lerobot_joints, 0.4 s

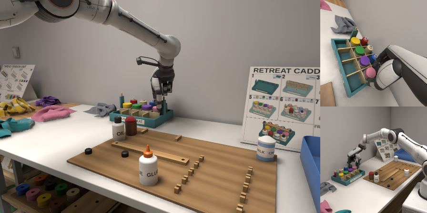R joints 23 63 46 21 64 -91, 837 -194 87, 0 1 -100, 84 54 0, 32, tips 21 30 176, 21 103 178, 9 63 93, -14 60 82, -31 58 75. Torso joints 511. Base. Camera -17 -573 298, 89 38 -23, 39 -92 -1
{"j1.pos": 22.9, "j2.pos": 62.8, "j3.pos": 46.4, "j4.pos": 20.7, "j5.pos": 63.9, "j6.pos": -91.2, "grip.pos": 24, "thumb_x.pos": 21.5, "thumb_y.pos": 29.5, "thumb_z.pos": 176.4, "index_x.pos": 21.0, "index_y.pos": 102.9, "index_z.pos": 178.2, "middle_x.pos": 9.3, "middle_y.pos": 63.0, "middle_z.pos": 93.5, "ring_x.pos": -14.1, "ring_y.pos": 59.6, "ring_z.pos": 82.2, "little_x.pos": -30.9, "little_y.pos": 58.0, "little_z.pos": 74.6, "t1.pos": 510.7, "forward.pos": 0.0, "left.pos": 0.0, "turn_left.pos": 0.0}

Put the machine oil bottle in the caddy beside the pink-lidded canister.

{"j1.pos": 24.2, "j2.pos": 47.8, "j3.pos": 68.4, "j4.pos": 26.1, "j5.pos": 58.0, "j6.pos": -95.7, "grip.pos": 15, "thumb_x.pos": 21.6, "thumb_y.pos": 38.2, "thumb_z.pos": 175.9, "index_x.pos": 21.6, "index_y.pos": 93.5, "index_z.pos": 177.3, "middle_x.pos": 8.3, "middle_y.pos": 62.0, "middle_z.pos": 105.7, "ring_x.pos": -14.2, "ring_y.pos": 57.1, "ring_z.pos": 93.5, "little_x.pos": -30.3, "little_y.pos": 55.7, "little_z.pos": 84.6, "t1.pos": 510.7, "forward.pos": -0.1, "left.pos": -0.2, "turn_left.pos": 0.0}
